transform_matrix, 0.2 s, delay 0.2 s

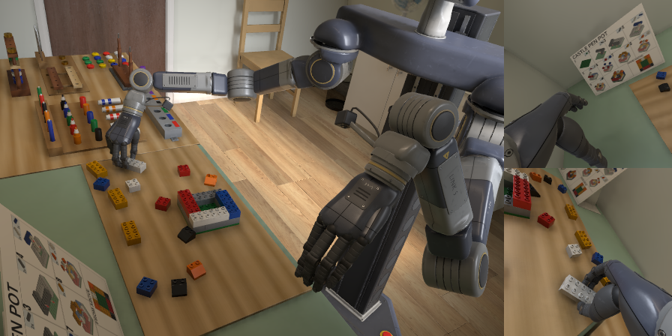R 501 -549 29, -1 0 -100, 88 48 -1, 29, tips 15 24 125, 24 68 126, 7 68 126, -10 40 66, -21 39 59. L 547 186 288, 0 0 -100, -100 0 0, 96, tips 15 12 123, 21 -106 124, 4 -106 125, -13 -107 122, -28 -104 102. Base. Camera 962 393 718, -61 -57 -55, -74 66 12
right matrix: -0.480 0.877 -0.007 0.501 0.877 0.480 0.002 -0.549 0.005 -0.005 -1.000 0.029; gripper: 0.029; thumb: 0.015 0.024 0.125; index: 0.024 0.068 0.126; middle: 0.007 0.068 0.126; ring: -0.010 0.040 0.066; little: -0.021 0.039 0.059
left matrix: 0.000 -1.000 -0.002 0.547 -1.000 0.000 0.002 0.186 -0.002 0.002 -1.000 0.288; gripper: 0.096; thumb: 0.015 0.012 0.123; index: 0.021 -0.106 0.124; middle: 0.004 -0.106 0.125; ring: -0.013 -0.107 0.122; little: -0.028 -0.104 0.102
base: 0.000 0.000 0.000

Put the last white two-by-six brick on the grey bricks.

right matrix: -0.545 0.838 -0.006 0.494 0.838 0.545 -0.001 -0.526 0.002 -0.005 -1.000 0.053; gripper: 0.011; thumb: 0.017 0.051 0.115; index: 0.022 0.053 0.121; middle: 0.006 0.055 0.120; ring: -0.010 0.040 0.063; little: -0.021 0.040 0.057
left matrix: 0.000 -1.000 -0.002 0.547 -1.000 0.000 0.000 0.186 0.000 0.002 -1.000 0.288
